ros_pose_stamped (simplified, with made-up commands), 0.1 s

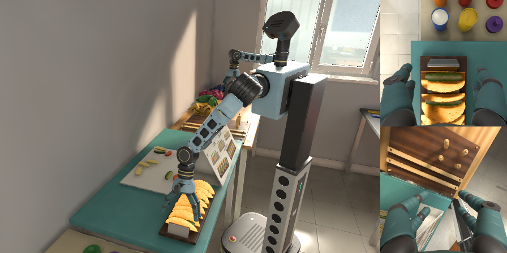R 454 -199 1147, 0 0 -100, -67 -74 0, 53, tips 19 -35 131, 19 35 131, -19 35 131, -19 -35 131. L 34 698 938, -14 31 -94, 91 41 0, 112, tips 19 66 131, 19 -66 131, -19 -66 131, -19 66 131. Base. Camera -494 1212 1629, 62 -66 -42, -72 -69 1
right_pose: {position: {x: 0.4539, y: -0.1986, z: 1.1475}, orientation: {x: -0.933, y: 0.359, z: 0.001, w: 0.001}}
right_gripper: {position: 0.0534}
right_thumb: {thumb_x: 0.0186, thumb_y: -0.0350, thumb_z: 0.1310}
right_index: {index_x: 0.0186, index_y: 0.0347, index_z: 0.1311}
right_middle: {middle_x: -0.0186, middle_y: 0.0346, middle_z: 0.1310}
right_ring: {ring_x: -0.0186, ring_y: -0.0351, ring_z: 0.1312}
left_pose: {position: {x: 0.0344, y: 0.6981, z: 0.9378}, orientation: {x: -0.536, y: -0.826, z: -0.094, w: 0.146}}
left_gripper: {position: 0.1117}
left_thumb: {thumb_x: 0.0186, thumb_y: 0.0658, thumb_z: 0.1309}
left_index: {index_x: 0.0186, index_y: -0.0659, index_z: 0.1310}
left_middle: {middle_x: -0.0186, middle_y: -0.0659, middle_z: 0.1314}
left_ring: {ring_x: -0.0186, ring_y: 0.0658, ring_z: 0.1310}
base: {forward: 0.0000, left: 0.0000, turn_left: 0.000}

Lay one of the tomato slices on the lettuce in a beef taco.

right_pose: {position: {x: 0.4540, y: -0.1990, z: 1.1474}, orientation: {x: -0.933, y: 0.359, z: 0.001, w: 0.001}}
right_gripper: {position: 0.0535}
right_thumb: {thumb_x: 0.0186, thumb_y: -0.0353, thumb_z: 0.1310}
right_index: {index_x: 0.0186, index_y: 0.0346, index_z: 0.1311}
right_middle: {middle_x: -0.0186, middle_y: 0.0345, middle_z: 0.1311}
right_ring: {ring_x: -0.0186, ring_y: -0.0354, ring_z: 0.1312}
left_pose: {position: {x: 0.0340, y: 0.6981, z: 0.9642}, orientation: {x: -0.536, y: -0.826, z: -0.094, w: 0.146}}
left_thumb: {thumb_x: 0.0186, thumb_y: 0.0660, thumb_z: 0.1309}
left_ring: {ring_x: -0.0186, ring_y: 0.0660, ring_z: 0.1312}
base: {forward: -0.0001, left: 0.0002, turn_left: 0.000}
